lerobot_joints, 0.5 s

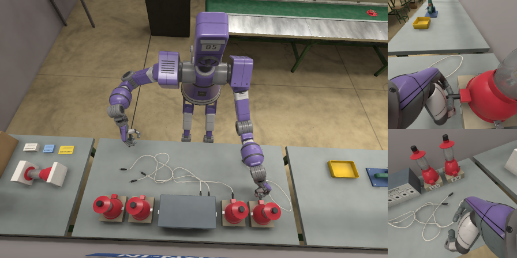R joints -11 52 39 119 77 -80 56, 340 -370 172, -2 70 -72, 74 -47 -48, 11, tips 17 28 106, 17 66 108, 6 43 74, -10 40 66. L joints 55 12 2 67 -11 -82 109, 620 358 53, 51 -22 -83, 20 -91 36, 0, tips 14 -37 105, 18 -58 109, 6 -45 63, -11 -43 56. Torso joints 478. Base. Camera 833 -56 1254, -48 1 -88, -3 100 3
{"right_j1.pos": -10.7, "right_j2.pos": 52.4, "right_j3.pos": 39.5, "right_j4.pos": 119.1, "right_j5.pos": 77.3, "right_j6.pos": -79.9, "right_j7.pos": 55.8, "right_grip.pos": 12, "right_thumb_x.pos": 17.1, "right_thumb_y.pos": 28.2, "right_thumb_z.pos": 106.2, "right_index_x.pos": 17.4, "right_index_y.pos": 65.8, "right_index_z.pos": 107.6, "right_middle_x.pos": 6.3, "right_middle_y.pos": 43.2, "right_middle_z.pos": 73.7, "right_ring_x.pos": -10.1, "right_ring_y.pos": 40.2, "right_ring_z.pos": 65.6, "left_j1.pos": 54.7, "left_j2.pos": 12.4, "left_j3.pos": 2.1, "left_j4.pos": 66.7, "left_j5.pos": -10.7, "left_j6.pos": -82.1, "left_j7.pos": 108.5, "left_grip.pos": 0, "left_thumb_x.pos": 13.8, "left_thumb_y.pos": -37.0, "left_thumb_z.pos": 105.4, "left_index_x.pos": 18.2, "left_index_y.pos": -57.6, "left_index_z.pos": 108.8, "left_middle_x.pos": 6.4, "left_middle_y.pos": -45.3, "left_middle_z.pos": 62.8, "left_ring_x.pos": -10.6, "left_ring_y.pos": -42.7, "left_ring_z.pos": 56.1, "t1.pos": 477.8, "forward.pos": 0.0, "left.pos": 0.0, "turn_left.pos": 0.0}

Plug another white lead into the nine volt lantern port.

{"right_j1.pos": -10.6, "right_j2.pos": 52.4, "right_j3.pos": 39.3, "right_j4.pos": 119.1, "right_j5.pos": 77.3, "right_j6.pos": -79.9, "right_j7.pos": 55.9, "right_grip.pos": 12, "right_thumb_x.pos": 17.0, "right_thumb_y.pos": 28.4, "right_thumb_z.pos": 106.2, "right_index_x.pos": 17.2, "right_index_y.pos": 65.5, "right_index_z.pos": 107.5, "right_middle_x.pos": 6.3, "right_middle_y.pos": 43.3, "right_middle_z.pos": 74.0, "right_ring_x.pos": -10.2, "right_ring_y.pos": 40.5, "right_ring_z.pos": 65.1, "left_j1.pos": 52.2, "left_j2.pos": 13.6, "left_j3.pos": 2.6, "left_j4.pos": 69.8, "left_j5.pos": -7.8, "left_j6.pos": -79.4, "left_j7.pos": 104.4, "left_grip.pos": 0, "left_thumb_x.pos": 22.4, "left_thumb_y.pos": -62.5, "left_thumb_z.pos": 86.2, "left_index_x.pos": 25.3, "left_index_y.pos": -30.2, "left_index_z.pos": 86.7, "left_middle_x.pos": 6.4, "left_middle_y.pos": -45.4, "left_middle_z.pos": 62.8, "left_ring_x.pos": -10.1, "left_ring_y.pos": -42.5, "left_ring_z.pos": 56.6, "t1.pos": 477.9, "forward.pos": 0.4, "left.pos": 0.0, "turn_left.pos": 0.0}
